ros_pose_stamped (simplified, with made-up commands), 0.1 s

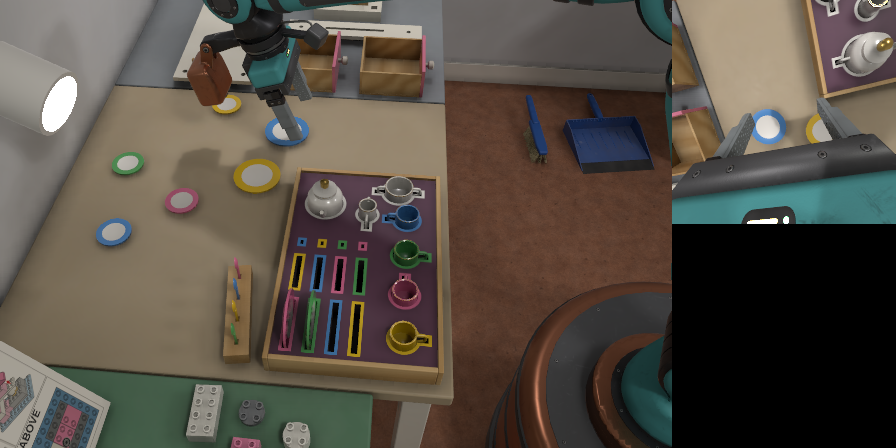R 716 -250 89, -32 1 -95, -1 100 1, 88. Camera 560 504 731, 8 -64 -77, -99 -12 0
pose: {position: {x: 0.7158, y: -0.2499, z: 0.0889}, orientation: {x: 0.004, y: -0.987, z: -0.005, w: 0.163}}
gripper: {position: 0.0878}

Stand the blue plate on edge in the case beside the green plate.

pose: {position: {x: 0.7470, y: -0.2917, z: 0.0552}, orientation: {x: -0.002, y: -0.973, z: -0.002, w: 0.233}}
